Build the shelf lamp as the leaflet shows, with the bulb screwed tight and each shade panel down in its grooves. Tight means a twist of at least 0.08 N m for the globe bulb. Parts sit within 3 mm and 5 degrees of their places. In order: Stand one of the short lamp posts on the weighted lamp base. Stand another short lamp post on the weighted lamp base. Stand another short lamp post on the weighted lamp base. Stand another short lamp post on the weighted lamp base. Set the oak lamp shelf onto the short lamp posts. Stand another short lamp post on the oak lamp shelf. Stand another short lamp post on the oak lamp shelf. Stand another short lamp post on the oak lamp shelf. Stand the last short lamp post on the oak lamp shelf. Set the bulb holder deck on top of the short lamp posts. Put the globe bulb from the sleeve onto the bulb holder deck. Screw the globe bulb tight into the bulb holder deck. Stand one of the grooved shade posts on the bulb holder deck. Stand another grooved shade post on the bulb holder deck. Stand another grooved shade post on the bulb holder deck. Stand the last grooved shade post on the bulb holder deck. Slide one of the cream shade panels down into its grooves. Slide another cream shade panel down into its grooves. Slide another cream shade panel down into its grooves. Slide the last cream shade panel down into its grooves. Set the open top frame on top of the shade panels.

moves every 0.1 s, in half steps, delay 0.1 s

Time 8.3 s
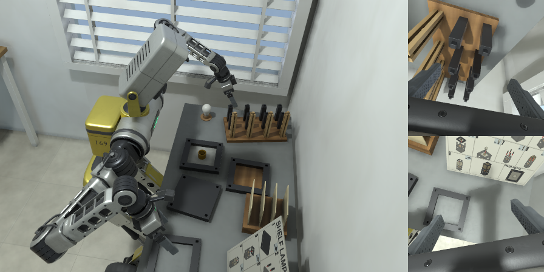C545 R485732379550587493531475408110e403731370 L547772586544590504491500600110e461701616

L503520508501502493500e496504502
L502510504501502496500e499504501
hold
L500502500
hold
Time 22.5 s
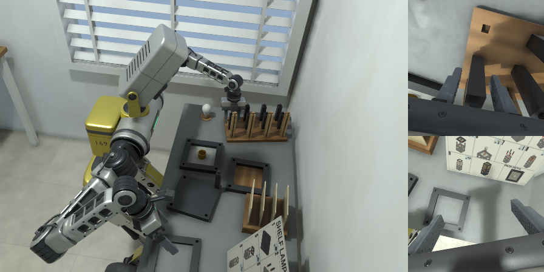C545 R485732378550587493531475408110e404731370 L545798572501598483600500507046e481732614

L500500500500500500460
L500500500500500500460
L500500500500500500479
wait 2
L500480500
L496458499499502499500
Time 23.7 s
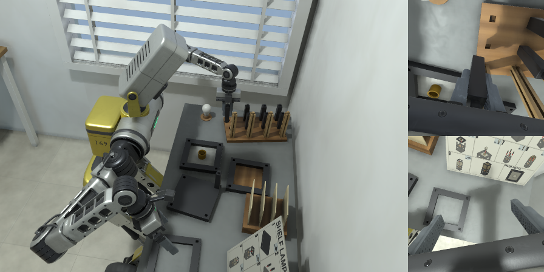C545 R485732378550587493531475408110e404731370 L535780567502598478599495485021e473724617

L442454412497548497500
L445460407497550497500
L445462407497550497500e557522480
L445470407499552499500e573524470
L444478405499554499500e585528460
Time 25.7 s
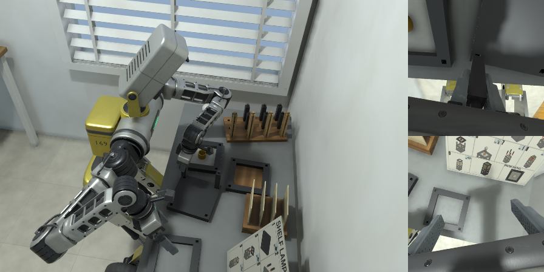C545 R485732379550587493531475408110e404731370 L489792492484598506468500405021e527745555

hold
hold
L500504500
L500510500
L500512500
L500510500
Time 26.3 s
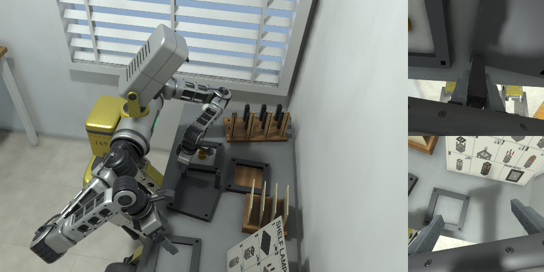C545 R485732378550587493531475408110e404731370 L489793492484598505468500405021e527746555

L500510500
L500510500
L500510500
L500510500
hold
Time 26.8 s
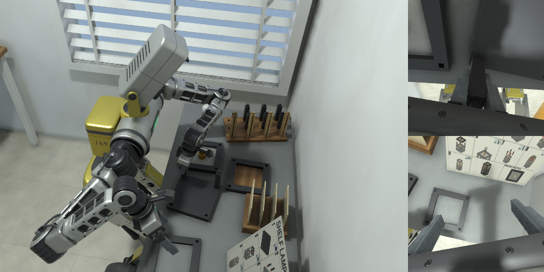C545 R485732378550587493531475408110e404731370 L489796492484598505468500405021e526747556

hold
L500502500500500500525
hold
hold
hold
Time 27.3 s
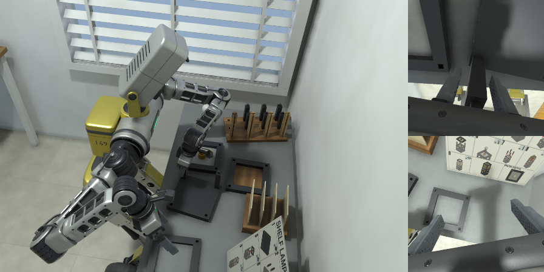C545 R485732378550587493531475408110e404731370 L489796492483598505468500405046e526748556

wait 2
L500476500
L501450499
L500424500
L503410503500498500500
L513404512500490500500e515422514
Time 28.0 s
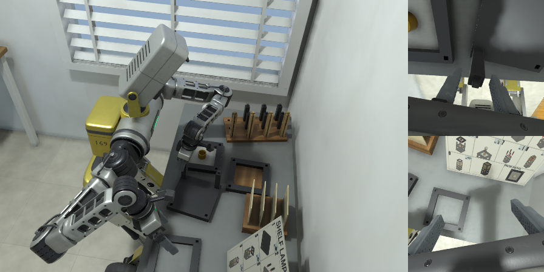C545 R485732378550587493531475408110e404731370 L490782492484599505469500405046e528740554

L525406526501482501500e508414538
L542426546501468501500
L560450562501456501500
L568474573500450500500
L571490576500448500500
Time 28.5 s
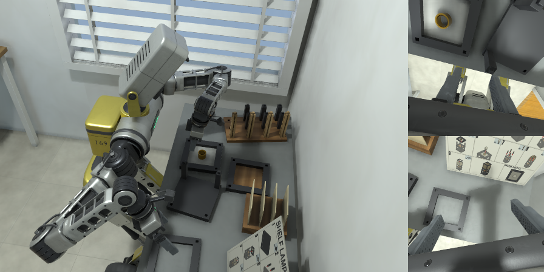C545 R485732378550587493531475408110e403731371 L500765503482598501495500400046e527727568

L573498577501446501500
L574500576501446501500
L574500576501446499500
L574498576501446499500
L576498577501446499500
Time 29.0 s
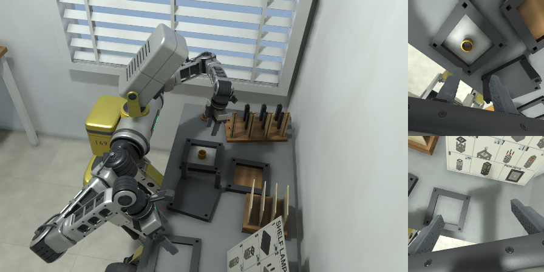C545 R485732378550587493531475408110e403731371 L521764526484598491548500412046e509727598

L576498577500448500500
L574498576500448500500
L574498576501446499500
L576498577501446499500
L576498577501446499500e481492515
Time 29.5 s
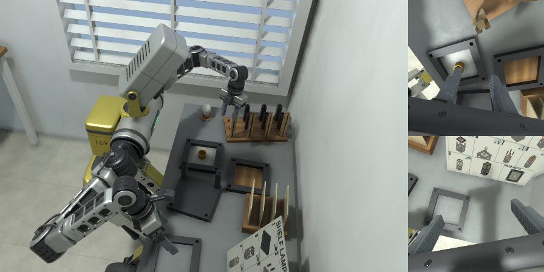C545 R485732378550587493531475408110e403731371 L541764547490598485584500446046e498726606

L576498577501446499500e490490507
L576498577501446499500e499492501
L576500577500448500500
L573508574500450500500
L560538559501458499500
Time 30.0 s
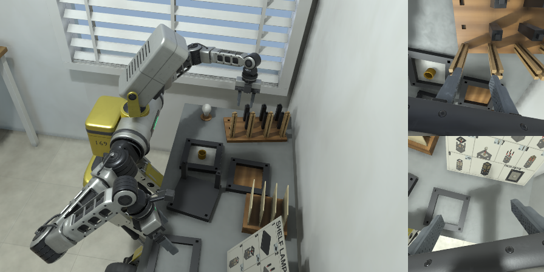C545 R485732378550587493531475408110e404731370 L559763566497598482599501488046e497725607

L544564541501470499500
L523570522501484499500
L507554507501494499500
L500530500
hold
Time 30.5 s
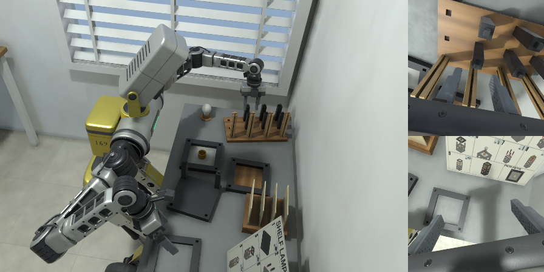C545 R485732378550587493531475408110e403731370 L566778574501599483600500507046e497729606

hold
hold
L501514499
L501532499
L501548499
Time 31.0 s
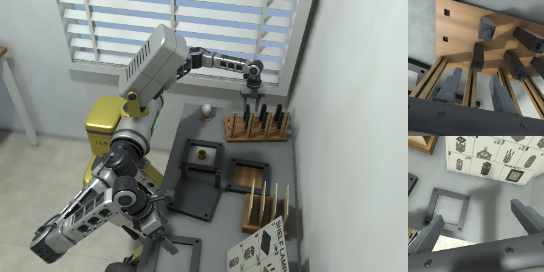C545 R485732378550587493531475408110e403731370 L566781574501599483600500507046e497730606

L501554499
L499558499
L500556500
L500546500
L500534500
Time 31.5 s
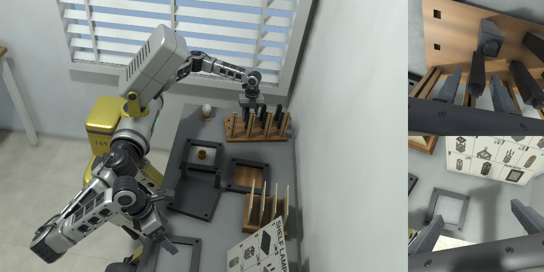C545 R485732378550587493531475408110e403731370 L566795574501599483600500507046e498734606

L500520500
hold
hold
L500498500500500500460
L500498500500500500460
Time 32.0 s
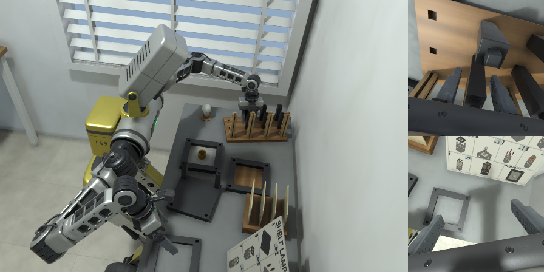C545 R485732378550587493531475408110e403731370 L566798573501599483600500507034e498735605

L500500500500500500466
hold
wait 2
L500480500
L500458500
L500428500
